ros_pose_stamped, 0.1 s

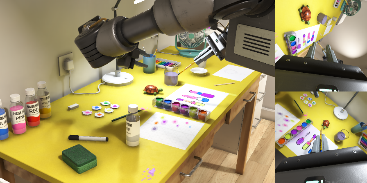R 531 -140 170, 49 56 -66, 87 -30 39, 6. L 625 54 178, 5 -88 -47, 27 -44 86, 33. Camera -398 806 591, 75 -53 -40, -57 -82 1
right_pose: {position: {x: 0.5306, y: -0.1397, z: 0.1701}, orientation: {x: -0.698, y: -0.586, z: -0.406, w: 0.063}}
right_gripper: {position: 0.0057}
left_pose: {position: {x: 0.6253, y: 0.0539, z: 0.1781}, orientation: {x: 0.846, y: 0.127, z: -0.048, w: 0.515}}
left_gripper: {position: 0.0329}

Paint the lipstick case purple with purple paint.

right_pose: {position: {x: 0.5387, y: -0.1218, z: 0.1672}, orientation: {x: -0.717, y: -0.518, z: -0.456, w: 0.096}}
right_gripper: {position: 0.0005}
left_pose: {position: {x: 0.6254, y: 0.0539, z: 0.1781}, orientation: {x: 0.846, y: 0.127, z: -0.048, w: 0.515}}
